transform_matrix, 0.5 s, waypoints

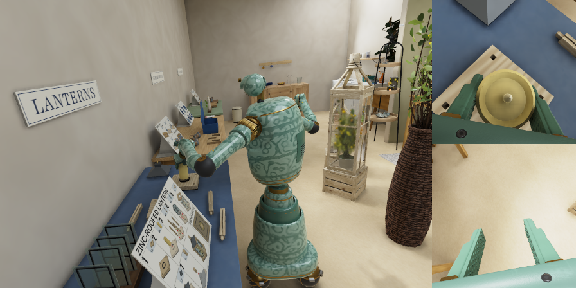R 81 -710 200, 42 -49 -76, -77 -64 -1, 52. L 501 299 120, 54 -31 -78, -50 -87 -1, 55. Base. Camera -394 1292 689, 51 -80 -33, -86 -50 -10
right matrix: 0.482 -0.768 0.421 0.081 -0.593 -0.640 -0.489 -0.710 0.645 -0.013 -0.764 0.200; gripper: 0.052
left matrix: 0.675 -0.500 0.543 0.501 -0.396 -0.866 -0.305 0.299 0.622 -0.009 -0.783 0.120; gripper: 0.055
base: 0.000 0.000 0.000

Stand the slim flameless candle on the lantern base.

right matrix: 0.484 -0.767 0.421 0.081 -0.592 -0.641 -0.488 -0.710 0.644 -0.013 -0.765 0.200
left matrix: 0.675 -0.500 0.543 0.502 -0.396 -0.866 -0.305 0.299 0.623 -0.009 -0.783 0.112; gripper: 0.045
